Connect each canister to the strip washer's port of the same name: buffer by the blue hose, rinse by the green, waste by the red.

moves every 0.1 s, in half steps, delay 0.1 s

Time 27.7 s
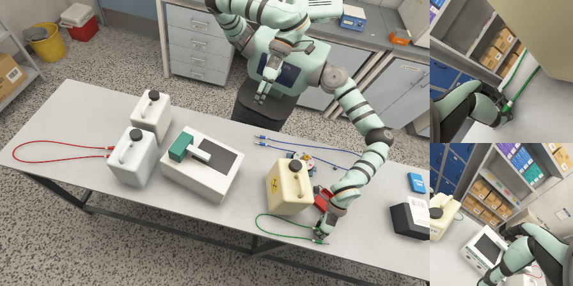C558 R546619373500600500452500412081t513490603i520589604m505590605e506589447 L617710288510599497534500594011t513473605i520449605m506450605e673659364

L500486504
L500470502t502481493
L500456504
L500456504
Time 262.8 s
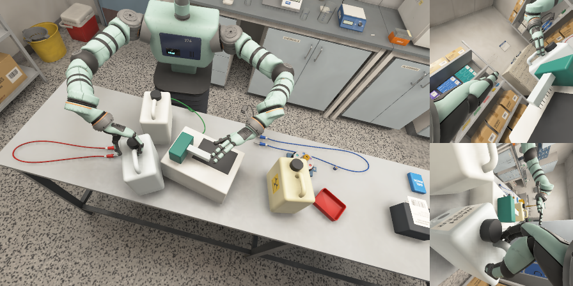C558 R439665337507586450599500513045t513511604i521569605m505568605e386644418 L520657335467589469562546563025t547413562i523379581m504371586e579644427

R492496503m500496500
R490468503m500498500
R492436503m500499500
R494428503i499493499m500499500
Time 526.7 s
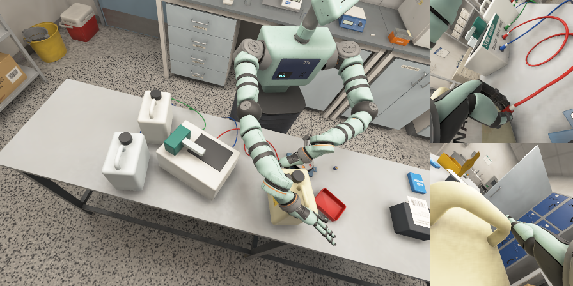C558 R587677283527593474573463442025t547587562i522621581m504629586e541649377 L585699342503599486598499519009t512473605i520453606m506450605e665655394

hold
L504498498
L506498499
L504496498
L502494498
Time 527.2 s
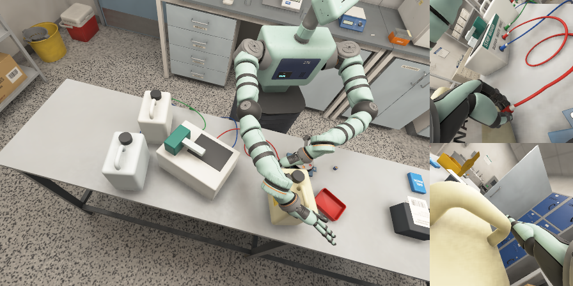C558 R587677283527593474573463442026t547587562i522621581m504629586e541649377 L585699342503599486598499519009t512473605i521453606m506450605e665655394

L500496498
L498500496
L502502496
L506502497
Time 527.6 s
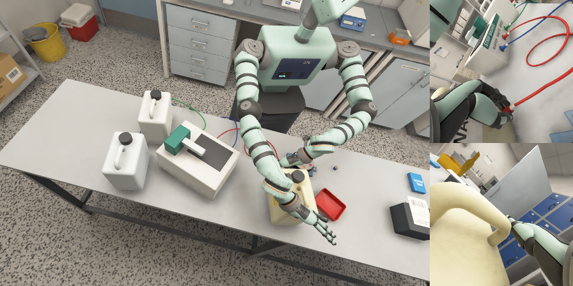C558 R587677283527593474573463442026t547587562i522621581m504629586e541649377 L584699342503599486598499519009t513473605i521453606m506450605e664655394

L506498497
L506496497
L504494496
L502494496
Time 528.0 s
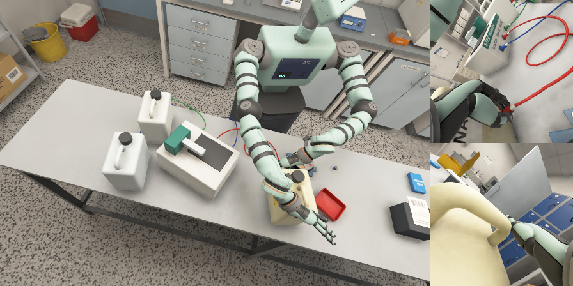C558 R587677283527593474573463442026t547587562i522621581m504629586e542649377 L585699342503599486598500519009t512473605i521453606m506450605e665655394

L500498496
L500500496
L503500494
L505500494
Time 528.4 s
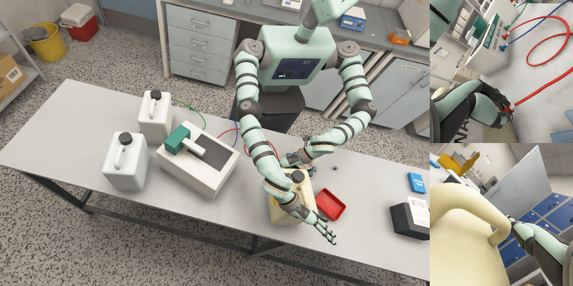C558 R587677284527593474573463442026t547587562i522621581m504629586e542649377 L584699342503599486598499519009t513473605i521453606m506450605e664655394

Lt499481493
hold
hold
L507498495t501472487i496516492m498511495
Lt502465482i495520490m498514493
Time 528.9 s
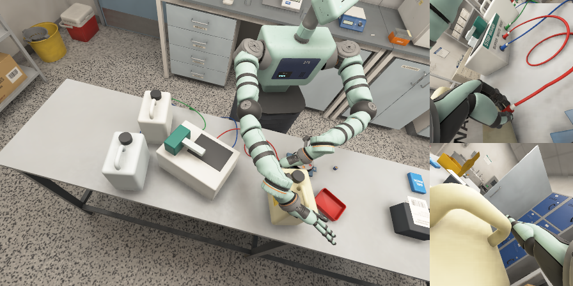C558 R587677284527593474573463442026t547587562i522621581m504629586e542649377 L584699342503599486598500519009t513473605i521453606m506450605e664655394

Lt503465481m499515492
L504500496t505467482i497521489m500517491
L504500496
L506506497t507474486i497515493m497514492
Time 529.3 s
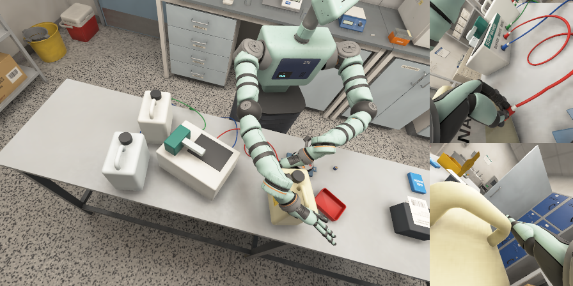C558 R587677283527593474573463442026t547587562i522621581m504629586e542649377 L584698341503599486598500519000t509466602i519458604m505451605e664654394

L507512493t506484492i498508496m502509495
Lt503496499i499505498m502503498
Lt502501501i500503499m501501500
Lt501516507i502494502m501494504
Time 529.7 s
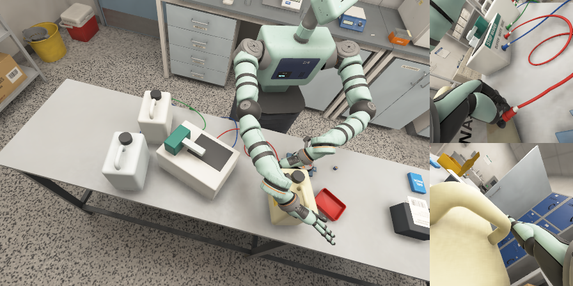C558 R587677283527593474573463442026t547587562i522621581m504629586e542649377 L584698340503599486598500519000t512455598i518460603m504457602e663654394

Lt500509507m501498504
L502498502500500500500t500509506
Lt500507504m501500503
Lt500507503m501502501
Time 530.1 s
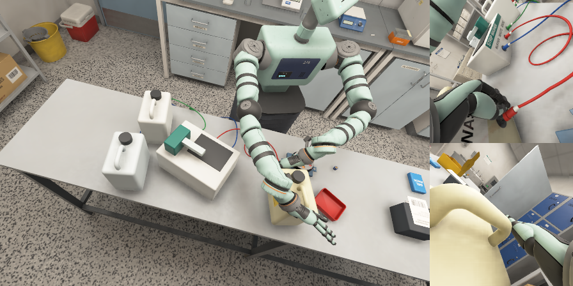C558 R587677283527593474573463442026t547587562i522621581m504629586e542649377 L584697340502599486598500518000t513456601i520455605m505456604e663654394

R501496506 Lt500503500i500502500m500501500
L504500504m499500499
Lt499505501i500501500m499499500
Lt499506501i500499500
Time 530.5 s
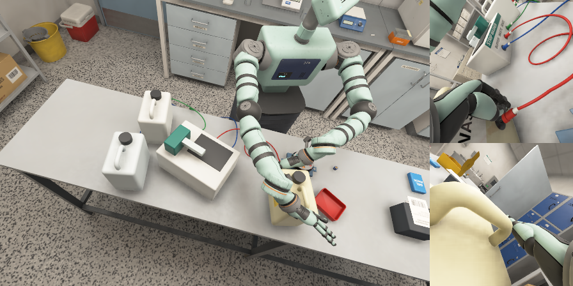C558 R587677283527593475573463442026t547587562i522621581m504629586e541649377 L584698340503599486598500519000t513456601i521456605m504456604e664654394

hold
L502492504t499506502
L502486504
L503482508496506500500t499506502i500498501m500497501
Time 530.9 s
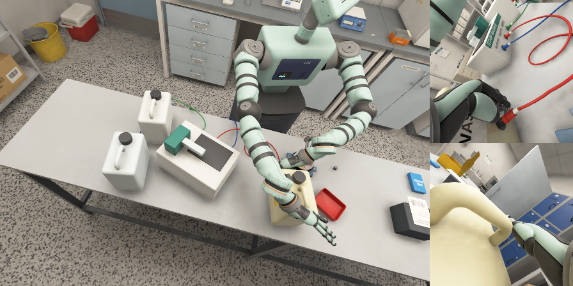C558 R587677283527593475573463442026t547587562i522621581m504629586e541649377 L584697340503599486598500519000t513458600i521455605m504456604e664654394

L507480513490516501500t499512502i501495501m500493501
L510480515486524500500t498518503i501491501m500489502
L512482517484530498500t499516502i500491500m501490501
L512484516486528498500t500510501m501494500
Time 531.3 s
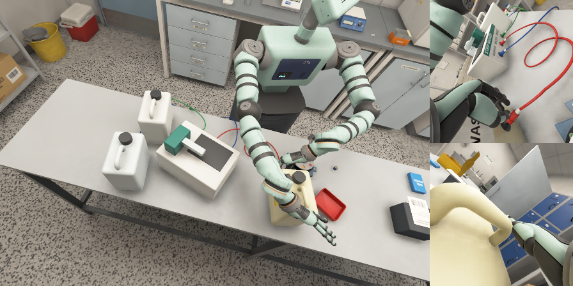C558 R587677283527593474573463442026t547587562i522621581m504629586e541649377 L586693342500597478600501505010t511471603i522448606m504448606e667654394

L509488513490522499500
L505492509494514499500
hold
Lt501499501i499501499
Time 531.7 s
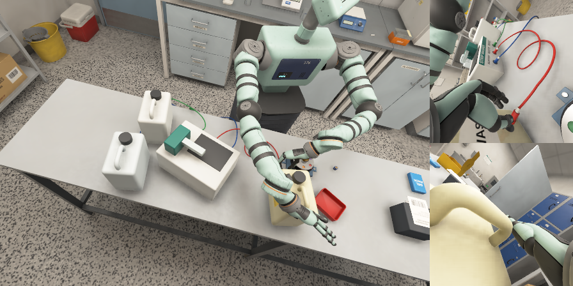C558 R587677283527593475573463442026t547587562i522621581m504629586e541649377 L587692344497596471600500490021t512478604i521444606m505444606e670654394

Lt501499501
hold
Lt501501500i500498500m500501499
Lt500508501i499490502m500507495
Lt500520502i497478502m499518480
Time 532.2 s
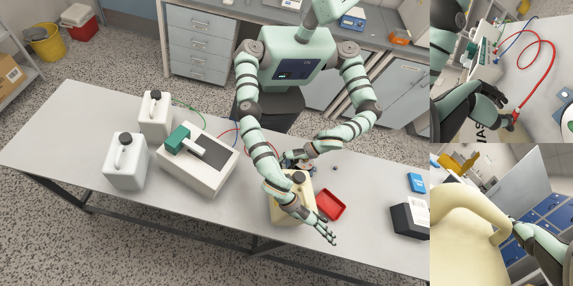C558 R587677283527593474573463442026t547587562i522621581m504629586e541649377 L587692344497596471600500490021t513478605i520444605m505445605e670654394

Lt500528500i495472499m500518467
Lt500526497i495477496m500511466
Li495487497m501502480
Li497494498m501501491
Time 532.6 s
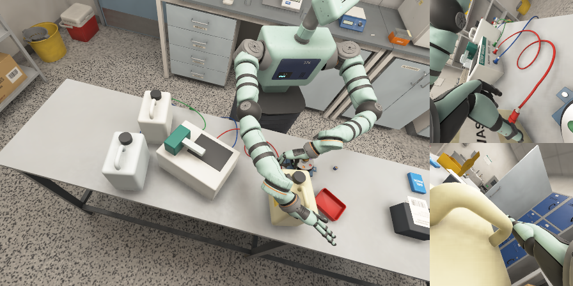C558 R587677283527593475573463442026t547587562i522621581m504629586e541649377 L587692344497596471600500490054t513506605i515415605m505464569e670654394

Lt500503499m500500496
Lm500500497
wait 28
Lt500490502i500510502
Lt500484502i500516502
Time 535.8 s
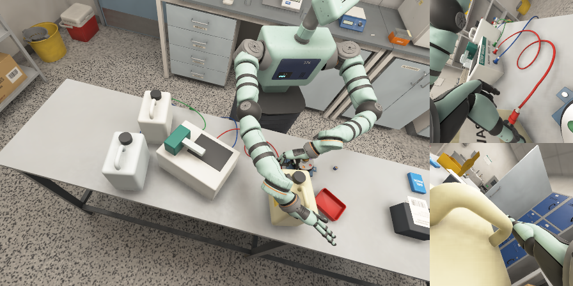C558 R587677283527593475573463442026t547587562i522621581m504629586e541649377 L587692344497596471600500490061t513511603i513411604m505464563e670654394

Lt500485501i500515501
Lt500489500i500511500
Lt500491500i500510500
Lt500489500i500511500
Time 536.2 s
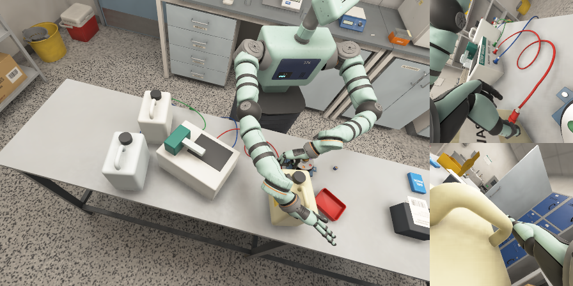C558 R587677283527593475573463442026t547587562i522621581m504629586e541649377 L587692344497596471600500490036t513495605i513428605m505464563e670654395

Lt500489500i500511500
Lt500491500i500508500
Lt500491500i500506500
Lt500496500i500504500
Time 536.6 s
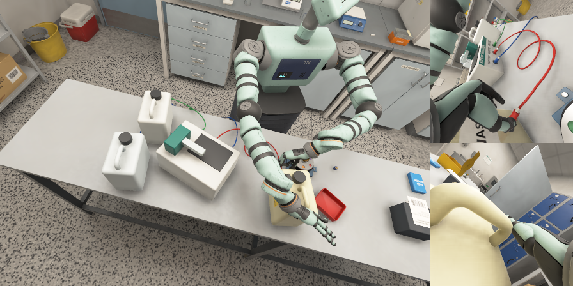C558 R587677283527593475573463442026t547587562i522621581m504629586e541649377 L587692344497596471600500490019t513483605i513440606m505464563e670654395

Lt500499499
Lt501492498i501510498m500500498
R501498508 L502504504494500501500t500498500i500501500m500500499
R503500508 L501516506484500502500
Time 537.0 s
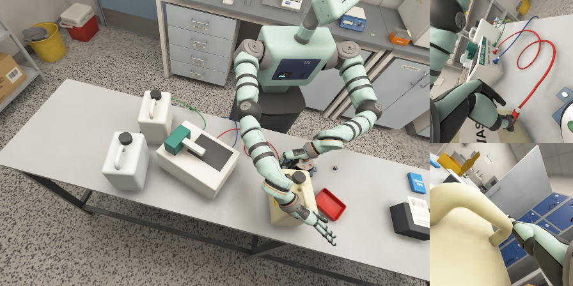C558 R587677283527593475573463442026t547587562i522621581m504629586e541649377 L587692344497596471600500490011t513478604i513445605m505464562e670654394

R505502509 L501522506484500502500m500500501
R505502509 L503522506492500501500
R503500506 L502520504
L500514502
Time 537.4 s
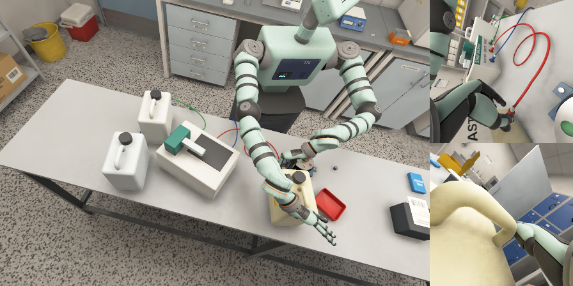C558 R588678283527593474573463442026t547587562i522621581m504629586e541650377 L587696344496593463600500490010t513477605i513445606m505464562e673658396

L500508502
R501496508 L502506504
L502502504
hold
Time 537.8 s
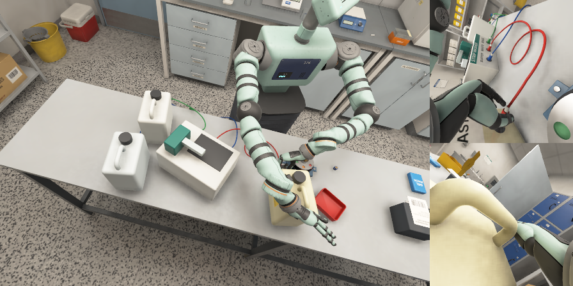C558 R588678283527593475573463442026t547587562i522621581m504629586e542650377 L587699344496593463600500490010t513477605i513445606m505464563e672660396

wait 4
R499496508
R499496510
hold
Rt499500500
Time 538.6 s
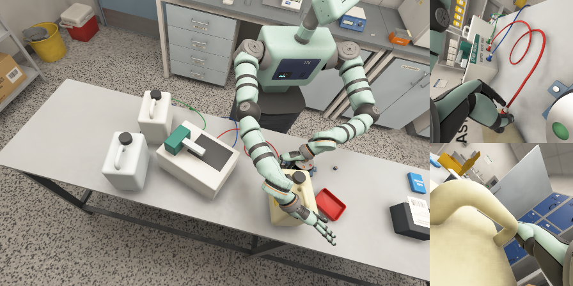C558 R588679284527593475573463442026t547587562i522621581m504629586e541650377 L587700344496593463600500490010t513477605i513445606m505464563e672660396

hold
Lt500498500i500502500
Rt501500500 L502498502
Rt501500500 Lt500496500i500504500
Lt499494500i500506500
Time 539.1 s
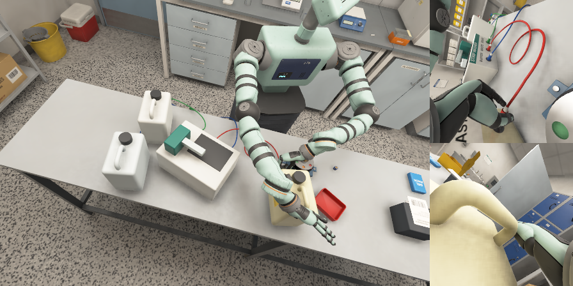C558 R588679284527593475573463442025t546587562i522621581m504629586e540650377 L587700344496593463600500490008t513475605i513446606m505464562e672660396

Lt499494500i500506500
R501496506 Lt500494500i501507500
Lt500494499i500501499
hold
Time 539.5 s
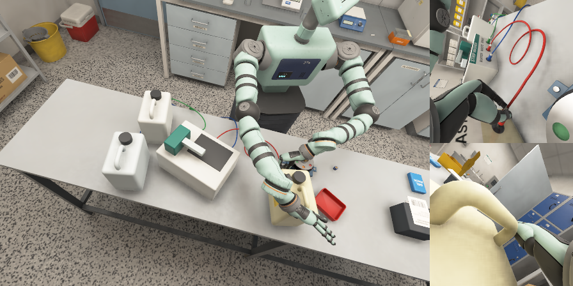C558 R588678284527593475573463442025t547587562i522621581m504629586e540650377 L587700344496593463600500490000t513469605i513451607m505464562e672660396

Lt501488495i502516494m500500499
Lt502477489i505528487m500500497
Lt504469482i507535480
Lm500500497
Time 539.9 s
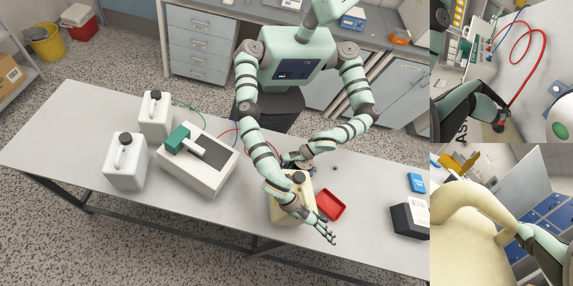C558 R588678284527593475573463442025t547587562i522621581m504629586e541650377 L587700344496593463600500490000t513467604i513452606m505464561e672660396

Lt503472485i506530483m500500497
Lt502479491i504524489
Lt501486494i503517493m500500497
L502498502500502500500t502482493i504521491
L502498500500512500500t503475488i506528486m500500497
R501496508 L502498496500522502500t504471485i507531482
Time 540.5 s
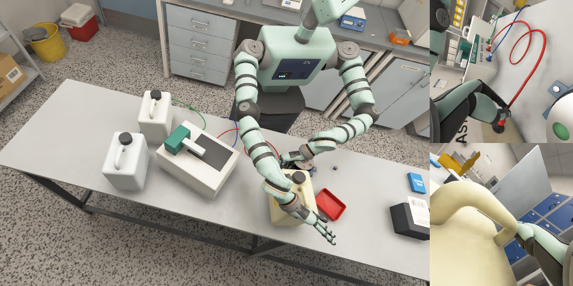C558 R588678284527593474573463442025t547587562i522621581m504629586e541650377 L587700344496593463599500490000t513467604i513452606m505463556e672661396

R501498508 L503498490498524500500t504468482i507534479m500500498
R501500508 L504498484498522500500t504465478i508537475m500499498
R501504508 L506498481500520500500t503465477i509538474
R501506508 L507500477500514500500
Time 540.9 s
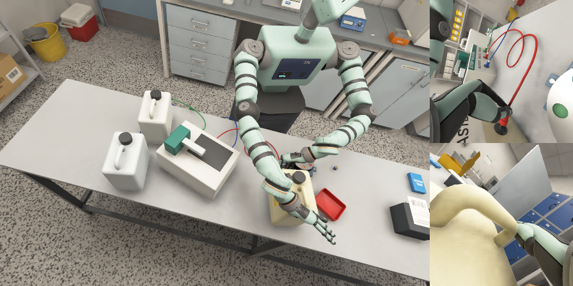C558 R588678284527593475573463442024t544588562i522621581m504629586e540650377 L587699343489593464596501473000t518466604i514453606m505463554e669662396

R503508508t505498500 L507500475498510500500
R503510506t507497500 L507502473496508500500
Rt509497500 L505504474
R502514504t511496500 L506502479
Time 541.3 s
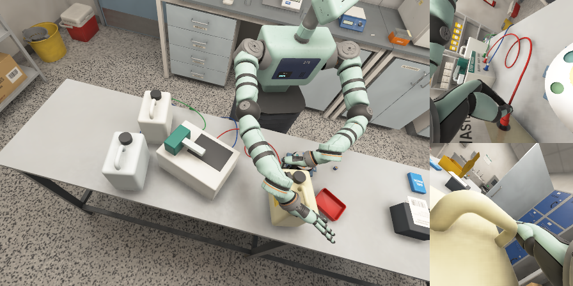C558 R588678285528594478573465441023t540589562i522621581m504629586e541649377 L587699340485593466593501463000t520464603i514453606m505462553e665662396

Rt511496500 L506502483498498498500
R502512500t511496500 L506502487
R501498490 L502502498498494500500
R502484482t512495500 L501502512498490500500
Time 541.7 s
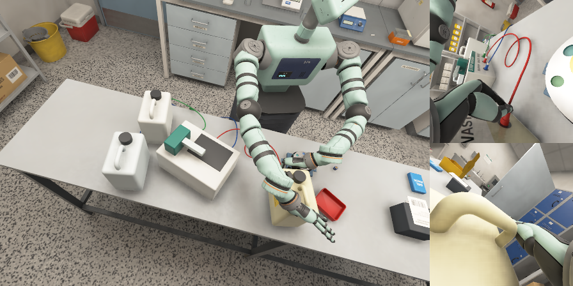C558 R588678286527594480573466440024t542589562i522621581m504629586e541649377 L587699339485593466593501462000t521464603i514453606m505462553e663661395

R504480486 L500504514
Rt499501500 Lt500470481i507532478
Rt495502500 Lt500476486i506529481
Rt494503500 Lt499481490i505525485m500500501
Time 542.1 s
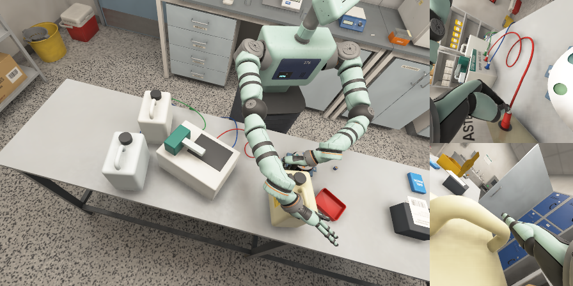C558 R588676283527593476573464442028t553585562i522621581m504629586e545646377 L587698340486592464594501466000t517459601i514457605m505462553e666661395

Lt498486493i504521489
Rt499501500 Lt497490496i503516493m500500502
Lt496495498i502511495m500501502
R500498504 Lt495500500i501506498m500501503
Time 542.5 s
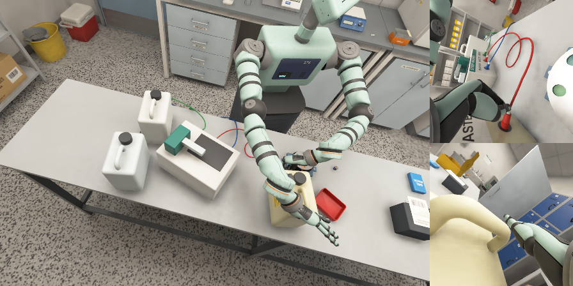C558 R588676283527593474573463442026t548587562i522621581m504629586e545646377 L587698340487592464594500466000t518460602i514456605m505462554e666661396

Rt499500500 Lm500501503
Lm500500503
hold
Lm500500502
